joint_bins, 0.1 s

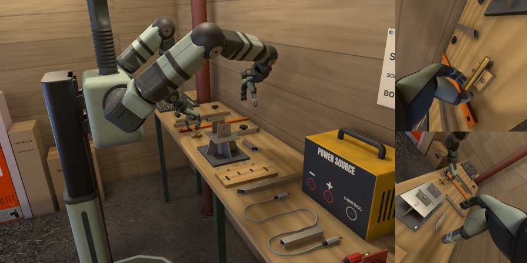R joints 133 20 36 80 4 -56 -81, 538 -71 231, 0 0 -100, 0 100 0, 77, tips 12 -5 104, 20 84 105, 5 84 105, -8 34 55. L joints 136 -7 -9 138 0 39 -2, 413 261 36, 0 21 -98, -100 0 0, 28, tips 13 -19 105, 20 -60 105, 5 -59 105, -8 -34 56. Torso joints 728. Base. Camera -7 -1084 572, 29 88 -37, 94 -33 -6

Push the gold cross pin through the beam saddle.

128 128 128 128 128 128 128 245 128 128 128 128 128 128 128 128 128 128 128 128 126 128 128 128 129 130 129 89 128 128 128 128 128 128 128 128 128 128 128 128 128 128 128 128
